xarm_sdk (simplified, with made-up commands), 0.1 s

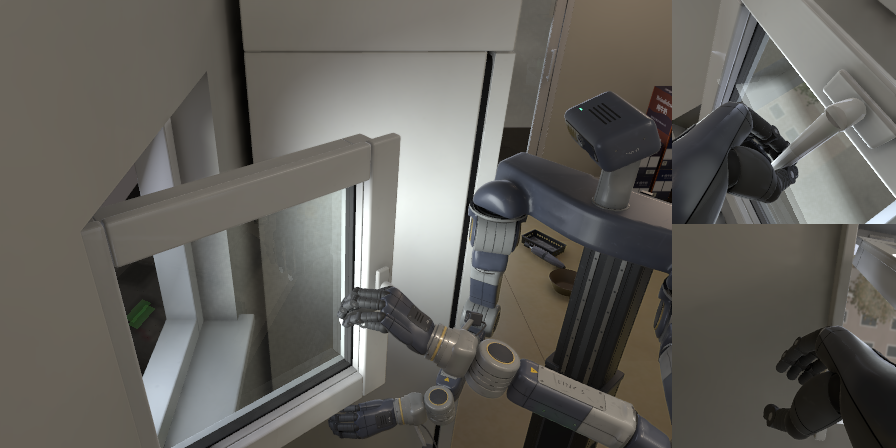R 474 -293 1025, 21 -87 -45, 96 11 24, 37, tips 15 21 124, 21 73 125, 4 73 125, -13 74 122, -28 75 109. L 571 -158 1492, 43 -81 -40, -15 38 -91, 3, tips 16 -38 123, 21 -51 124, 5 -62 124, -12 -65 121, -27 -56 109. Camera 1047 357 2081, -56 -66 -51, -76 65 0
right.set_servo_cartesian([474.0, -293.2, 1024.6, 151.6, 59.6, 71.3])
right.set_gripper_position(331)
right.move_thumb(15.0, 20.8, 124.3)
right.move_index(21.3, 73.3, 125.2)
right.move_middle(3.6, 73.2, 125.3)
right.move_ring(-12.6, 74.0, 122.0)
right.move_little(-27.6, 75.3, 109.5)
left.set_servo_cartesian([571.1, -158.4, 1492.0, -113.8, 2.5, -152.9])
left.set_gripper_position(24)
left.move_thumb(15.6, -38.4, 123.1)
left.move_index(20.8, -50.7, 124.4)
left.move_middle(4.7, -61.6, 124.1)
left.move_ring(-12.2, -64.8, 121.0)
left.move_little(-27.3, -55.8, 109.5)

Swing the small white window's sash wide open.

right.set_servo_cartesian([473.9, -293.3, 1024.4, 151.6, 59.6, 71.3])
right.set_gripper_position(326)
right.move_thumb(15.0, 20.9, 124.3)
right.move_index(21.0, 72.8, 125.1)
right.move_ring(-12.5, 74.1, 122.0)
right.move_little(-27.6, 75.4, 109.4)
left.set_servo_cartesian([582.4, -107.5, 1496.4, -113.6, 2.0, -160.4])
left.set_gripper_position(0)
left.move_thumb(20.3, -73.3, 103.8)
left.move_index(19.3, -31.7, 114.6)
left.move_middle(4.3, -53.3, 120.3)
left.move_ring(-11.7, -60.9, 120.1)
left.move_little(-27.2, -55.8, 109.4)
